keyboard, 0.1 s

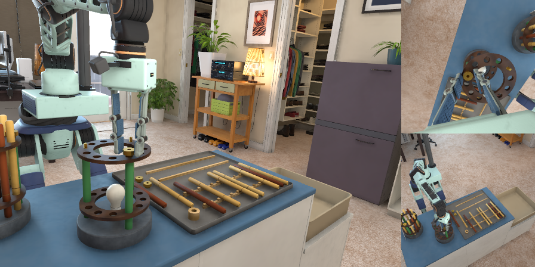R -141 191 597, 0 100 0, -98 0 21, 33. Base. Camera 1131, 2 25 97, 100 -7 0

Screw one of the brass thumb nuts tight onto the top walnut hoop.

> q3 x33
